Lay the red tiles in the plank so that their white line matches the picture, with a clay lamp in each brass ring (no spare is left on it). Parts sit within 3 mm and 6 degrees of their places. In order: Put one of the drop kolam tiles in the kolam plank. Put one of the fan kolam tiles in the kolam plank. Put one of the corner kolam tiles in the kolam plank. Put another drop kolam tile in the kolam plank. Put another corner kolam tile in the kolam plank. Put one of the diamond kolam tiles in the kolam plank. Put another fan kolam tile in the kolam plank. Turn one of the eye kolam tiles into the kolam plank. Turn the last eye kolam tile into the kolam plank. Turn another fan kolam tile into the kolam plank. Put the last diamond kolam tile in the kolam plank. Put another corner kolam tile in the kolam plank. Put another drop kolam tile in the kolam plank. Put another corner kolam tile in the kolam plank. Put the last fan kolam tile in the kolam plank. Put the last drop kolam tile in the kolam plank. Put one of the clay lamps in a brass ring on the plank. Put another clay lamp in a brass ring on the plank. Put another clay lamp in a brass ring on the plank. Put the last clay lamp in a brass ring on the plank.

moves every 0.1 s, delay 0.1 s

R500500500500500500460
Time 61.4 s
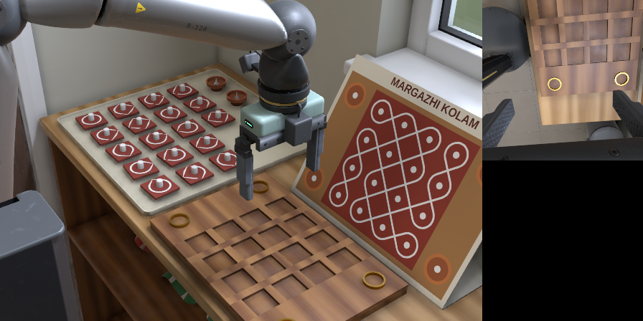C535 R508647456500600500582500557110e427565423

R496503504500500500460
R490507511500500500460
R480513523500500500460
R469519534500500500460
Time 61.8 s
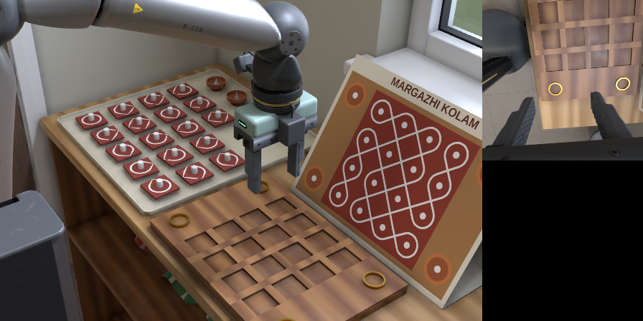C535 R503651461500600500582500557032e426565423

R463524541500500500487
R461525543
R460526544
R459526544
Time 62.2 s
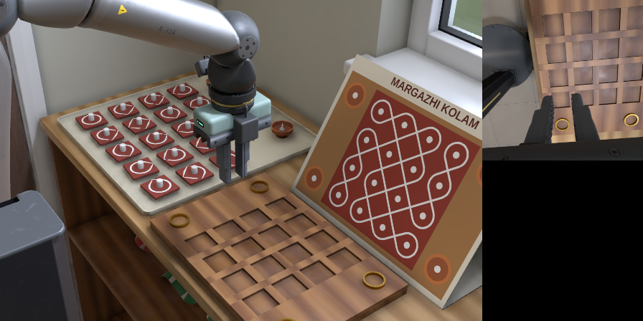C535 R486661480500600500582500557019e423565427

R459526544
R460526544
R460526544
R460526544
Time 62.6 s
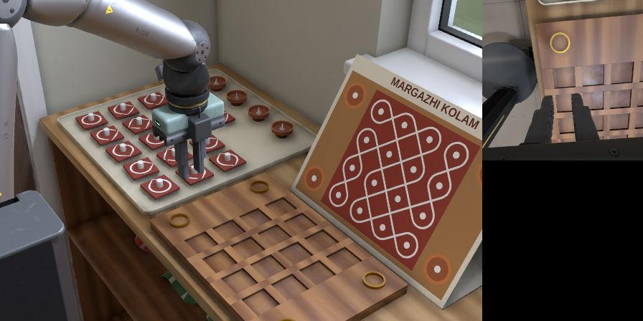C535 R468673500500600500582500557019e423568437

R459526544
R460526544
R460526544
R460527543
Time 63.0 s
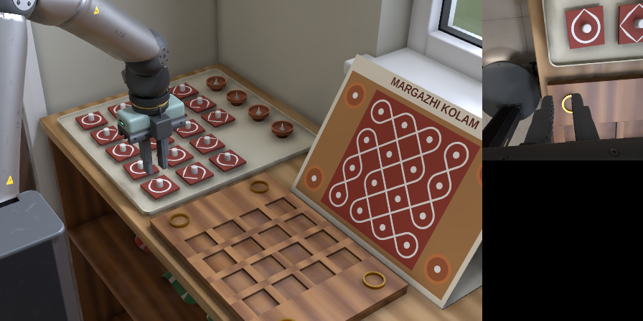C535 R451685519500600499582500557019e421573453

R463528540
R468530536
R477527526
R488521513
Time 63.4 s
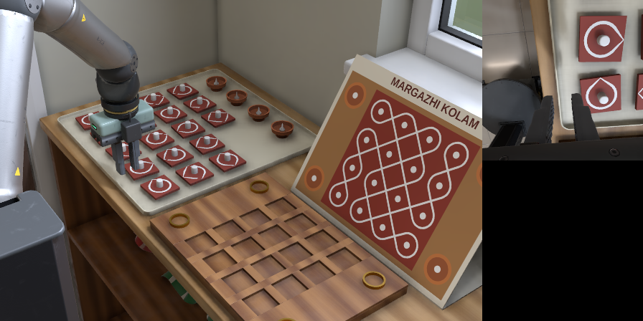C535 R436698535500600499582500557019e417582467

R496512504
R499505501
hold
hold
